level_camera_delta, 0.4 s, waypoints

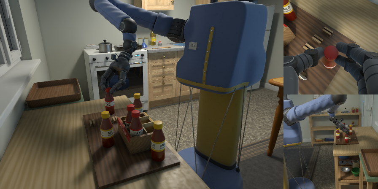R -170 300 894, -40 73 -55, -81 -1 58, 20, tips 0 -24 176, 15 19 178, -15 19 178. Base. Camera 443, -1 35 94, 100 3 0

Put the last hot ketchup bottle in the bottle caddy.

R503496497500500500485t500508497i500493498m500493498 B500500500
